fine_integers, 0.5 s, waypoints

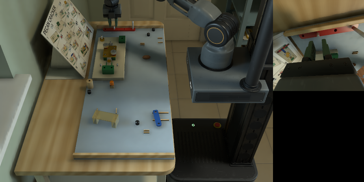R 559 -361 69, 0 1 -100, -100 -1 0, 22. Base. Camera 375 1151 1025, 3 -71 -70, -100 -2 -2
55929,-36135,6940,-22291,22066,90,2246,0,0,0

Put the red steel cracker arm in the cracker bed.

55742,-36661,5859,-22301,22092,40,2246,3,0,5
